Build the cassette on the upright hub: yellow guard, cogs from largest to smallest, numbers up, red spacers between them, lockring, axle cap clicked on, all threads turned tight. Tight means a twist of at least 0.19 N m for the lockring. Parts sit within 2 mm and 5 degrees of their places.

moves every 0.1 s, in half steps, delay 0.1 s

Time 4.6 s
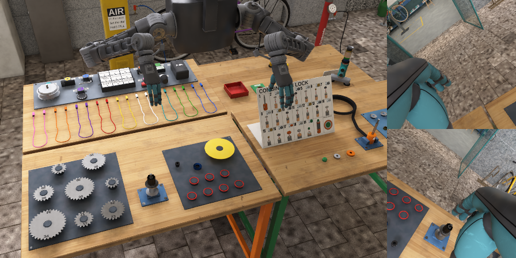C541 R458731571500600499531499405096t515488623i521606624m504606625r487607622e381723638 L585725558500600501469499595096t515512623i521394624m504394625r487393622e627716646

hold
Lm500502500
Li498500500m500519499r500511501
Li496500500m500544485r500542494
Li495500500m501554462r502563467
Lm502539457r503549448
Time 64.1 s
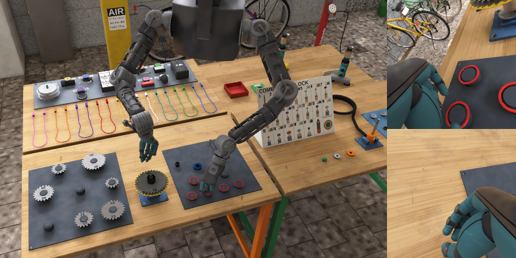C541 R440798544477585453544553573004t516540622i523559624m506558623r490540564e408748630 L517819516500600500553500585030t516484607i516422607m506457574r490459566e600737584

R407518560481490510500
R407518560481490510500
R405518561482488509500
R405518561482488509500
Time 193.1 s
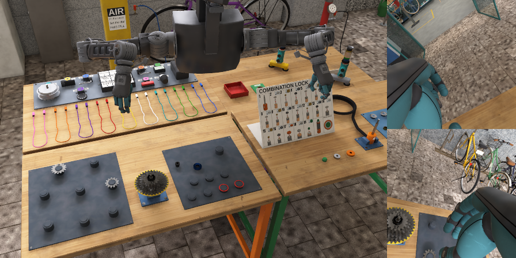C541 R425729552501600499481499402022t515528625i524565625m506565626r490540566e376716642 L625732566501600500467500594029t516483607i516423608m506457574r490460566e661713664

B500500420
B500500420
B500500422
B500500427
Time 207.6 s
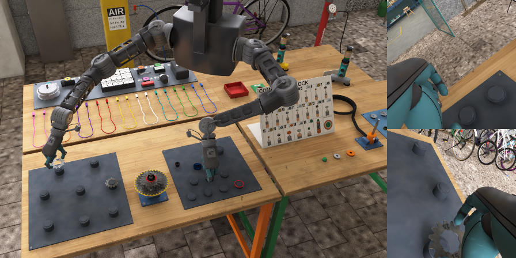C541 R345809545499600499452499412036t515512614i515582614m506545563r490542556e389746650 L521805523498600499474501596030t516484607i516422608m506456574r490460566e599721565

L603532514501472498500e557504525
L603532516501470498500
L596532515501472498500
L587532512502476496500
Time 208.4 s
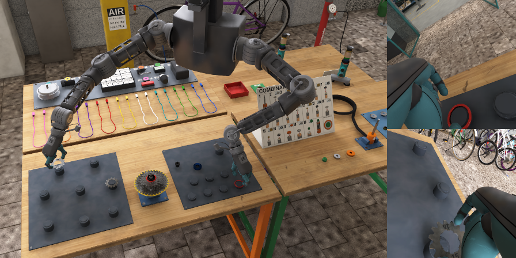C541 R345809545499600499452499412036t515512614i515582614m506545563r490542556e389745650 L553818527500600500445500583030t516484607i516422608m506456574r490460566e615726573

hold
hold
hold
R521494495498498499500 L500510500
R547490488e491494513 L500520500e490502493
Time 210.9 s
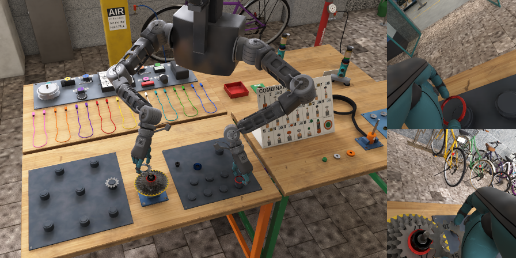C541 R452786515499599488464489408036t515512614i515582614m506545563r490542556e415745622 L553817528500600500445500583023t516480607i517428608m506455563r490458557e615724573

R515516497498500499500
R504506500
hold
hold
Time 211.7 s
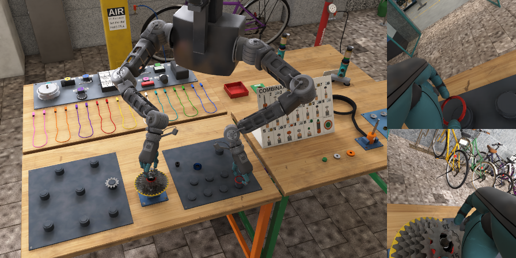C541 R456792514501599486463487408036t515512614i515582614m506545563r490542556e417749623 L553817528500600500445500583023t516480607i517428608m506455563r490458556e615724573

R500510496
hold
hold
hold
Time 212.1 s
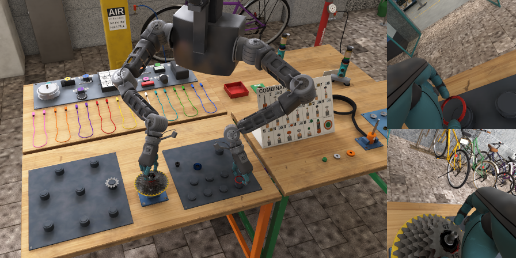C541 R455794514501599486463488408036t515512614i515582614m506545563r490542556e417749623 L553817528500600500445500583023t516480607i517428608m506455563r490458556e615724573

hold
R499502497
R498504495
R498504495
R500502496
R498502495
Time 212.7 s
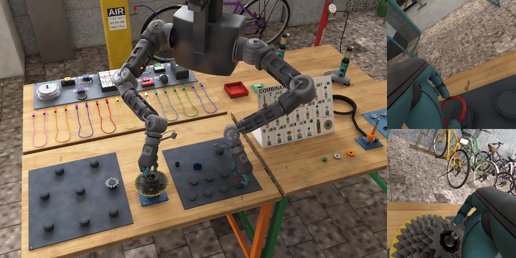C541 R455795513501599486463488408036t515512614i515582614m506545563r490542556e418749622 L553817528500600500445500583023t516480607i517428608m506455563r490458556e615724573

hold
R497500496
Rt500509498i501494499r500501500
hold
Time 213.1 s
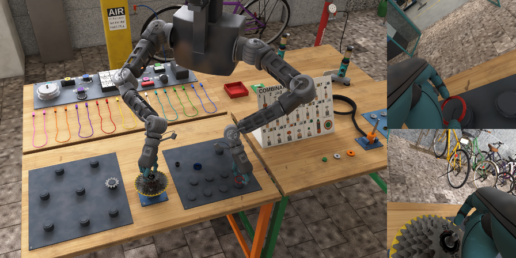C541 R455795512501599486463488408037t515511614i516580614m506545563r490543556e419749622 L553817528500600500445500583023t516480607i517428608m506455563r490458556e615724573

hold
R497500496506500497500
R497500496512500495500
R498500495516500495500
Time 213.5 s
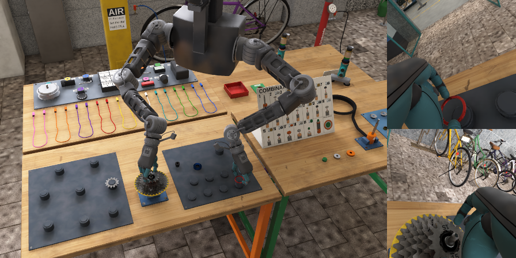C541 R455795512504599490463492407037t515511613i516581614m506545563r490543556e420749621 L553817528500600500445500583023t516480607i517428608m506455563r490458556e615724573

R497502496514500494500t500507499i500496500 L496498498500502500500
R498504499509500496500t500502500i500499500 L480492496500506500500
R499504502t500499502i500501502 L458486494497512501500
Rt500497505i500503505 L435478491497518501500
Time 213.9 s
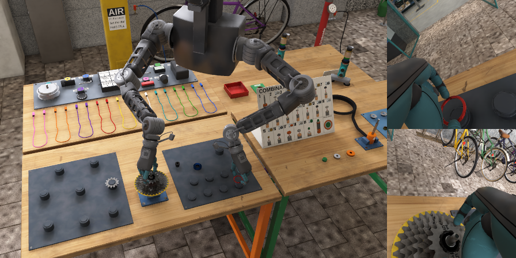C541 R455796512506600497463500407037t515511614i516581615m506545563r490543556e422748620 L549815527500600500448501586023t516480607i517428608m506455563r490458556e613724572

Rt500497504 L420472489497524501500e457490475
R500500500i500502502m500499504r500498504 L405468486495528502500e445488471
R500496500 L399466485495530502500e444488473
R500482500t499500500 L396466488495530502500e443488475
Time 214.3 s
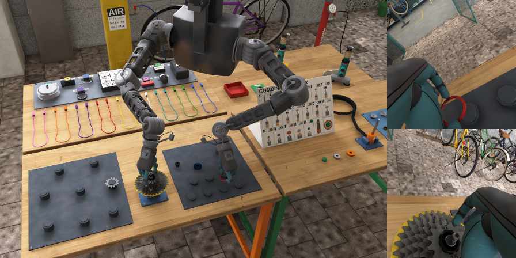C541 R455796513506600497463500407041t515508618i516584619m506544566r490541559e421748620 L531809524499600497466503594023t516480607i517428608m506455563r490458556e603722566

R497468501t500503497i499497493m500500508r500499507e490482497 L394464487495530502500e440488477
R479466505502496501500t500505492i499496492 L395464485496530503500e440492480
R454472510501492503500i500497492 L395462485496530503500e441486483
R428502516501486503500t501504493i501496495 L397466486495530502500e436486484
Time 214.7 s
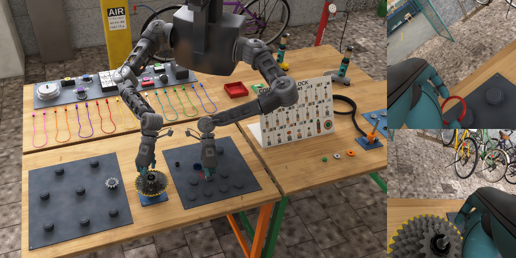C541 R451790514505600498466500406034t515513611i515580611m506544574r490540566e417745621 L509802521497600494487505599023t516480607i517428608m506455563r490458556e590720562

R412528521501480503500t501504496 L396464488495530502500
R403548526501478503500t500502501i500498500 L396466488495530502500
R404550524501478503500t500500499i500501500 L397466486495532502500
R402550523501480503500t500503499i500498499 L397466486495532502500e435490495
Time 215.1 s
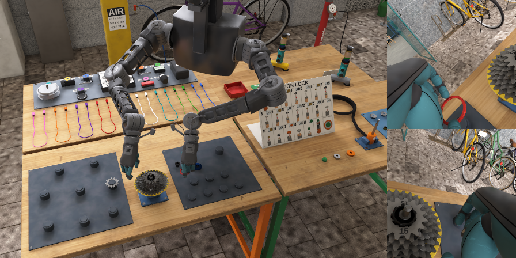C541 R432797519503600499480500402030t516516609i516577608m506544574r490540566e406748630 L487795519495599491509509599023t516480607i517428608m506455563r490458556e577718560

R405550522501480503500t501506497i501495498m500500497r500500497 L397464486495530502500e431488498
R409550522501480503500t501506498i501494498 L397462486495530502500e432492500
R419550521501482503500t500498500i500501501m500500501r500500501 L401470486495528502500e435496504
R445544514499488502500i499504502 L420490489495524502500
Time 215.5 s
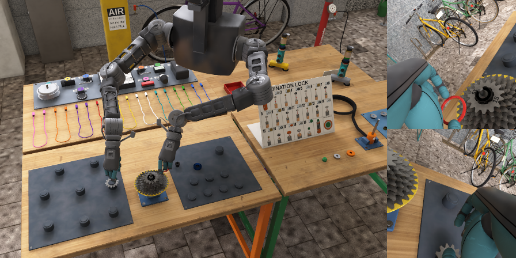C541 R413807523501600500494500400023t516521606i517573607m506544572r490540564e401749637 L465788516492599490530512595023t516480607i517428608m506455563r490458556e563716560

R472538506499494502500t499494503i499506503 L441514492495518502500
R493522501t499495503i499505503 L471538496
L490552497
L499546497
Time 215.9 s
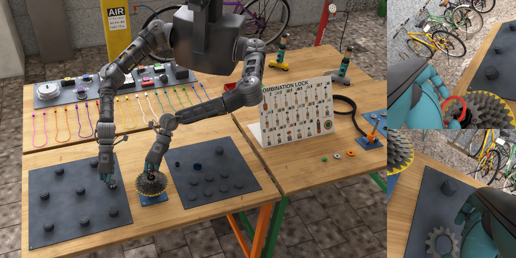C541 R409813524500600500497500400033t515514609i515580611m506544574r490541566e401751637 L457794514491599488537514592023t516480607i517428608m506455563r490458556e556721561

L499530497
L500514496
hold
hold
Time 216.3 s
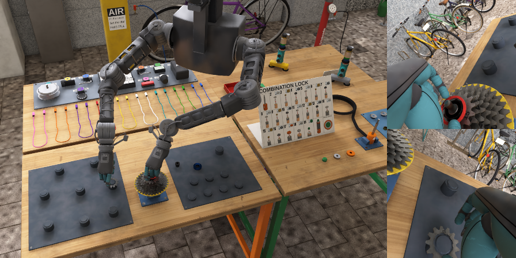C541 R409813524500600500496500400034t515514610i515580611m506544574r490541566e401751637 L457798514490599488537515592023t516480607i517428608m506455563r490458556e555724561

hold
R502512501 L499502497496500500500
R504522502498500499500 L499504497494500499500
R505526503 L499506497496500500500e493496501
R504522502497500501500 L498504495
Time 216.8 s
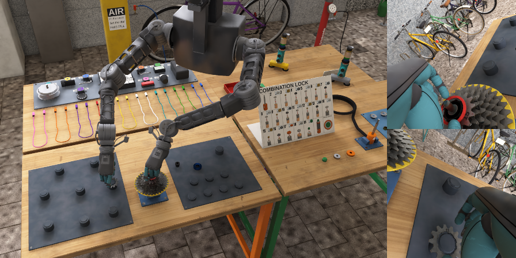C541 R410816524501600499496499400034t515514610i515580611m506544574r490541566e402753638 L457799513491598485537517591023t516480607i516428608m506455563r490458556e554724562

R503516499 L497500492
R500512500 L497500492
hold
hold
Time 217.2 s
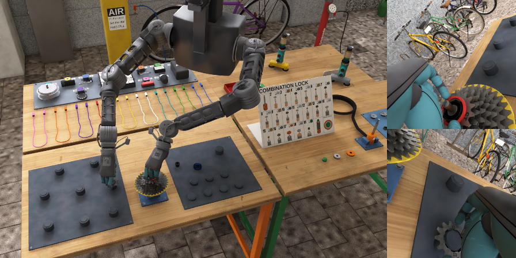C541 R410818524500600498497498400034t515513610i515580611m506544574r490541566e402754638 L456799513490598485537517591023t516480607i517429608m506455563r490458556e554723562

hold
Rt500502500i500497500 L499502493505498498500
Rt500505500i500495499m500500498r500500498 L500504491512498495500
Rm500500497r500500497 L497504492514500494500
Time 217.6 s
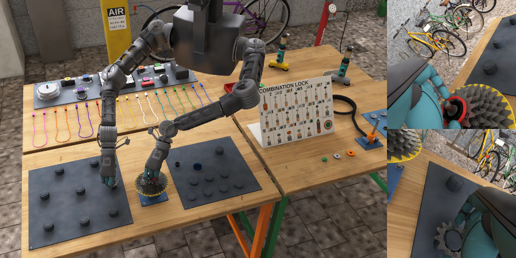C541 R410818524500600498497498400033t515514610i515579610m506544574r490541566e402754638 L456799513492599490537513592023t516480607i517429608m506455563r490458556e553723562

Rm500500497r500500497 L499504493514500494500t501494499i501505498r500499499
Rm500500497r500500497 L500502496t500498499i500502499r500499500
Rm500500497r500500497 L501502498t500501500i500499500r500501500
R500500500m500500497r500501498 Lt498503500i500496500r500501501
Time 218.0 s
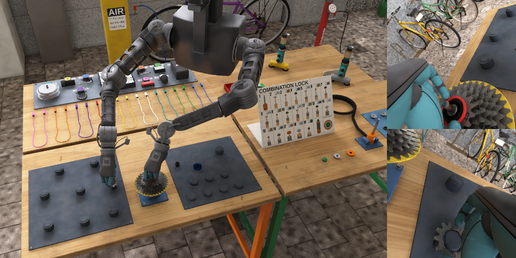C541 R410818524500600498497498400032t515515610i515579610m506544569r490541561e402754638 L456799513495600496537506593024t516481607i517429608m506455563r490457556e552723562

R500498500 Lt498505501i499494500
R500492500 Lt498505502i499494500m500501505r500501504
R500486500 L500498500m500502507r500501505
R500478500 L502486501t500503501i500499499m500501507r500502506
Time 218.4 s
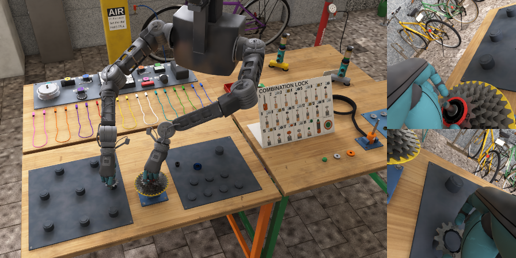C541 R410817524500600498497498400032t515515610i515579610m506544568r490542560e402753638 L456799513495600496537506593031t514485608i516422608m506456568r490459560e552723562

R499474502 L501468503m500500506r500501505
R500466500 L502442501t502499499r500500504
R499466497e489480499 L508430506501500498500t502497498e518458496
R501476498e492484498 L534450529501502498500m500500501e545456492
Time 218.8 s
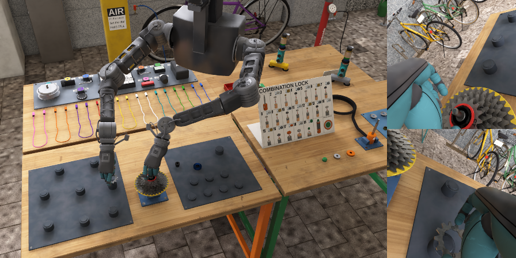C541 R410811524500600498497498400032t515515610i515579610m506544568r490542560e400751638 L457789513495600496537506593031t516485608i516422607m506457574r490460565e554718561

L565484557502504496500
L584520572
L584538572504504497500
L579552569504504497500e574510501
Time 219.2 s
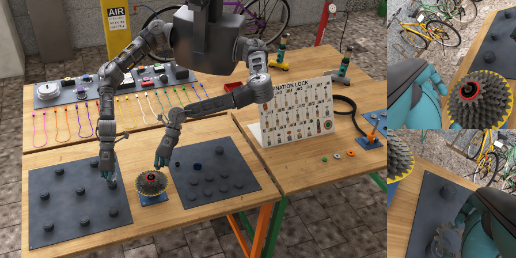C541 R410810524500600498497498400032t515515610i515579610m506544568r490542560e399750638 L472790526496600497540504592029t516484607i516422607m506457574r490459566e571715560

L577558568502504496500e566512503
L577560568502504496500e563518506
L578560566504504497500e563518508
L576560565504504497500e560520511
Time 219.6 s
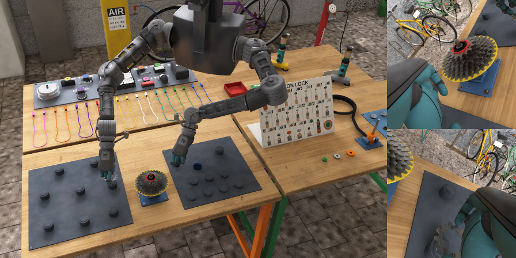C541 R410810524500600498497498400032t515515610i515579610m506544568r490542560e399750638 L489802540498600498542502591029t516484607i516422607m506457574r490459566e585718561

L576558565502504496500
L573558563502504496500
L566558555
L544554537501502498500
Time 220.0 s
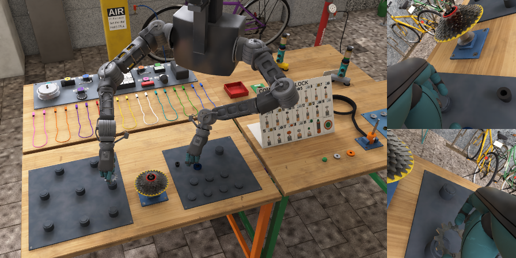C541 R410810524500600498497498400032t515515610i515579610m506544567r490542560e399750639 L504814553500600499545501589029t516484607i516422607m506457574r490459566e596724564

L520546517e505518503
L504526505
hold
hold
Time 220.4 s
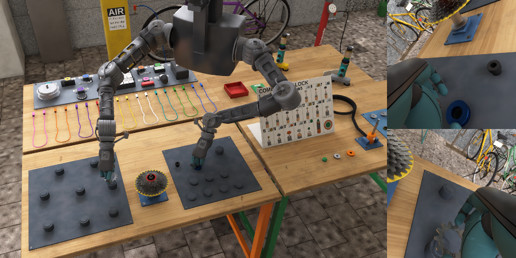C541 R410810524500600498497498400032t515515610i515579610m506544568r490542560e399750639 L507820556500600499545501589029t516484607i516422607m506457574r490459566e597727564

L500500500
L498502499
L498510499
L498516499
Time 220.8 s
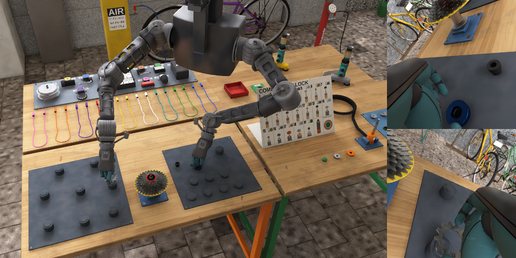C541 R410810524500600498497498400032t515515610i515579610m506544568r490542560e399750639 L507821555500600499545500589029t516484607i516422607m506457574r490459566e596727564

L499512497502500501500
L501506498
hold
hold
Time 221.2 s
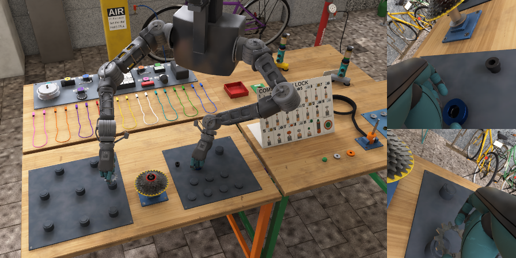C541 R410810524500600498497498400032t515515610i515579610m506544568r490542560e399750639 L507822555500600500545500589029t516484607i516422607m506457574r490459566e596728564

R514490496 L498508499
R531480493 L498514499t500495499i501506500
R554466488 L499514497t500494500i500502500
R571456485 L499510497t500496499i500504499m500500499r500500499
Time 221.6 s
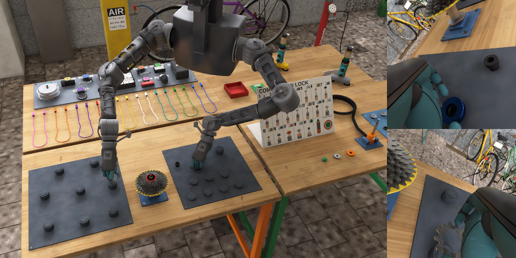C541 R416806523500600498496498400032t515515610i515579610m506544568r490542560e400750637 L506824555500600500545500589024t516480606i516426607m506457574r490459566e596730564

R584448483499500502500 Lt500497500i500505500m500500501r500500501
R586444482 Lm500500501r500500501
R588444483e524478467 Lt500504501i500501501
R589444481498500499500 Lt500499499i500502499m500500499r500500499
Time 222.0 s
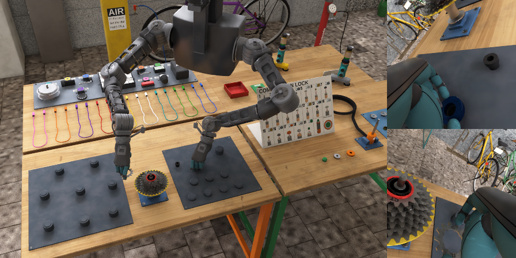C541 R433795519499600498496498400032t515515610i515579610m506544568r490542560e404747631 L506825555500600500545500589021t516479607i517429608m506457575r490459566e595730564

R589446481 Lt500498499m500500497r500500497
R591454482 Li500502499
R581478484499500502500 L502496501t501496499i501504499m500500497r500500497
R564504486 L502490501m500500497
